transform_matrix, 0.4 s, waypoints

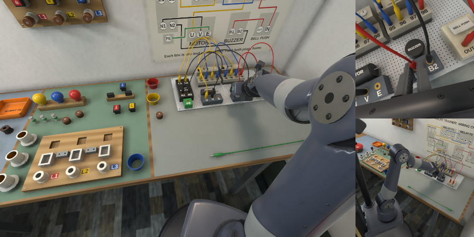R 599 109 58, 63 21 -75, 31 -95 0, 10. Base. Head 20 52. Camera 10 179 546, 58 21 -79, 34 -94 0
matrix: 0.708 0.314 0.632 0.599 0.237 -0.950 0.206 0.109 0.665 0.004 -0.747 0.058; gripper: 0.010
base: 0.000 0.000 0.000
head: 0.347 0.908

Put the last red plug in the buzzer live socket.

matrix: 0.723 0.315 0.615 0.599 0.241 -0.949 0.203 0.109 0.648 0.002 -0.762 0.044; gripper: 0.000
head: 0.335 0.908
